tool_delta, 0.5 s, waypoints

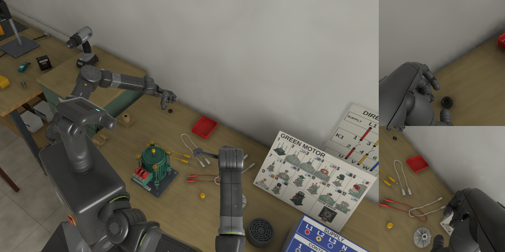R 169 874 578, 0 100 0, 26 0 97, 21, tips 16 22 107, 17 71 107, 7 44 74, -10 40 66, -21 39 59. L -52 1167 1175, 16 98 -14, -62 -1 -79, 22, tips 17 -22 106, 17 -73 108, 6 -43 74, -10 -40 66, -22 -39 60. Base. Camera 1225, 4 75 66, 100 -5 0

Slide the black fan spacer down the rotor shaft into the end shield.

R500499499500500500501t500500500i500501500m500500500r500500500l500500500 L493484517503502494500t500500500i500500500m500500499r500500500l500500500 B500500500
